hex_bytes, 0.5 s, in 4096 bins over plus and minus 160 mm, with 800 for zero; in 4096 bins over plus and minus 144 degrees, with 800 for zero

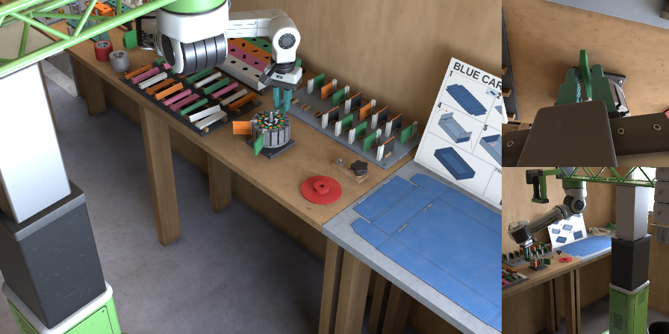R 77 1087 1525, 0 100 0, 91 0 -42, 18. Base. Camera 1161, -1 65 76, 100 1 0

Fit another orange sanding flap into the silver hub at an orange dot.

981A986FF7FF801881BED800800800
